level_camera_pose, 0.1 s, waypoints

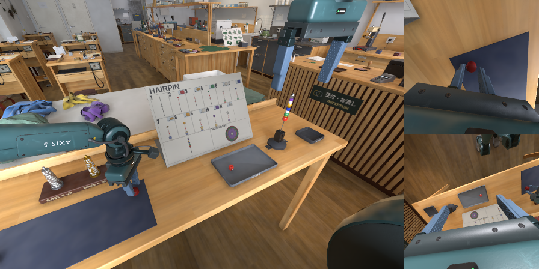R 195 105 329, 0 100 0, -93 0 -36, 110. L -217 443 335, -1 100 1, -8 1 -100, 31. Base. Camera 476, 0 59 81, 100 0 0
R549526332500600500407500464110 L446611334499600501492501400031 B500500500

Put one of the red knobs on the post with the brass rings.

L446614334499600500491500400031
